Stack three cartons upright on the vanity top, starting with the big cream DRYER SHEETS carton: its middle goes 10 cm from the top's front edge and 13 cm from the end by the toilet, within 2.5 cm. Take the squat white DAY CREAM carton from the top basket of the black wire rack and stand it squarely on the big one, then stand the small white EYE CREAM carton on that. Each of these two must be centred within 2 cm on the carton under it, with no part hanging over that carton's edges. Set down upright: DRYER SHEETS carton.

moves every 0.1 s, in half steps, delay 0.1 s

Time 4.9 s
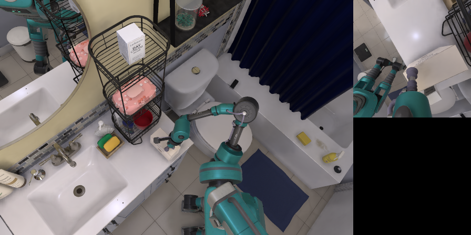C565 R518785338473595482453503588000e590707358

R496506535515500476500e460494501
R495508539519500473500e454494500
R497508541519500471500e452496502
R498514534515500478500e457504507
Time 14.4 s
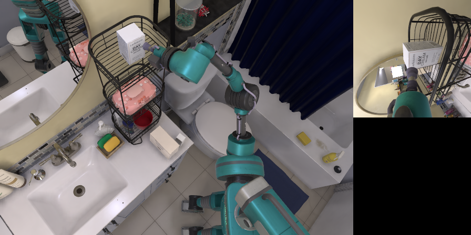C565 R491647377431535563540592493040e575676356

hold
hold
hold
R498502500500504504460
R494504503501506510500
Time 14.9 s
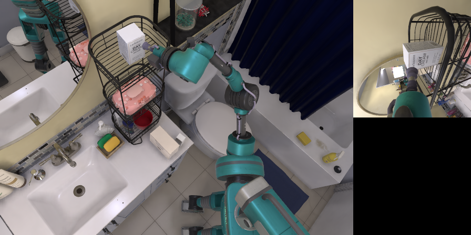C565 R491647377431534564538592493040e575677356

R491508507504510516500
R487512510507514521500
R483514510507514521500
R483514510506512517500
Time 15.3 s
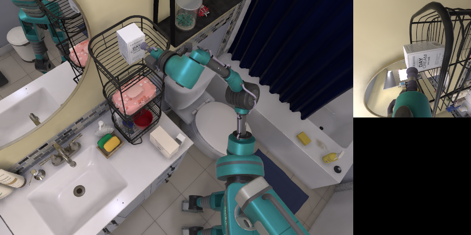C565 R488649379433522571525597494000e576677358

R480514519503508512500
R477510525
R481508523
R486504516
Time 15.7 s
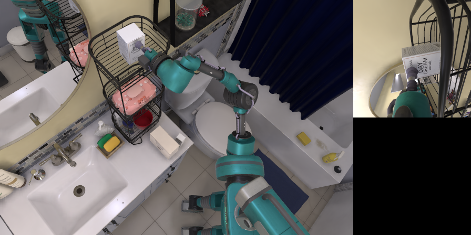C565 R484652383435516574518598495000e574678358

R489502511
R493500507
hold
hold
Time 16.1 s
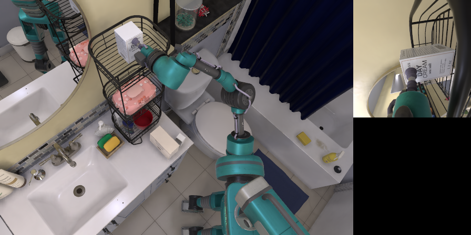C565 R482652385435516574518598495000e572679358

R500490500500496500500
R504478498500490500500
R511458489500482500500
R520440479500476500500
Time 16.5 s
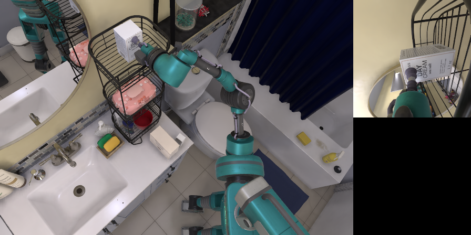C565 R482649385431516571519598496000e573679358

R529428470500472500500
R534426464502472502500
R529442470502478502500
R520464479500486500500
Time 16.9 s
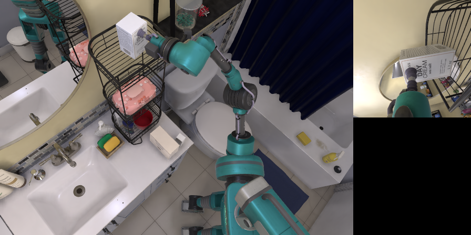C565 R489633378418515555519598500000e575676356

R509482491
R502494498500498500500
hold
hold
